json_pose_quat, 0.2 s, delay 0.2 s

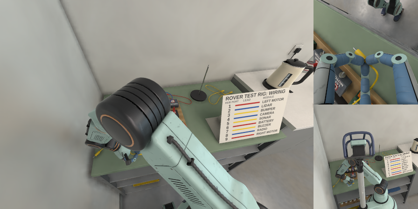R 311 251 900, -4 -53 -85, 8 84 -53, 5, tips 0 -13 130, 9 3 132, -9 3 132. Base. Camera 49 196 1554, 67 -12 -73, -18 -98 0
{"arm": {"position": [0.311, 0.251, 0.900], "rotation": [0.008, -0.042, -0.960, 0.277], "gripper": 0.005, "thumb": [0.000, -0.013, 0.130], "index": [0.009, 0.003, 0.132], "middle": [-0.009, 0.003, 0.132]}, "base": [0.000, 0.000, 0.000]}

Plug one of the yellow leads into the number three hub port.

{"arm": {"position": [0.311, 0.251, 0.907], "rotation": [0.009, -0.043, -0.959, 0.279], "gripper": 0.000, "thumb": [0.000, -0.007, 0.128], "index": [-0.002, -0.001, 0.124], "middle": [0.004, -0.001, 0.124]}}
